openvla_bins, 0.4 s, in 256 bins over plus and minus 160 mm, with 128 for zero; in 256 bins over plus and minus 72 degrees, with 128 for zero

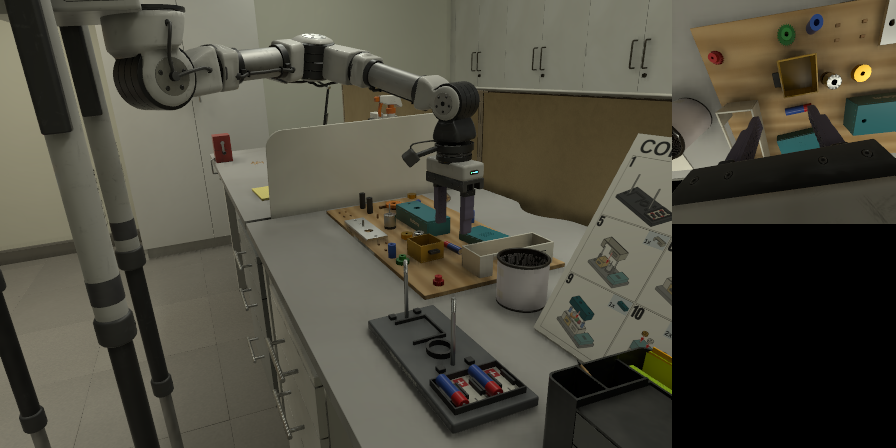R 223 -4 894, 6 94 33, -41 -27 87, 64. Base. Camera 382, -7 -94 -32

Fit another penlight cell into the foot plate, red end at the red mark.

133 142 151 127 127 128 148 128 128 128
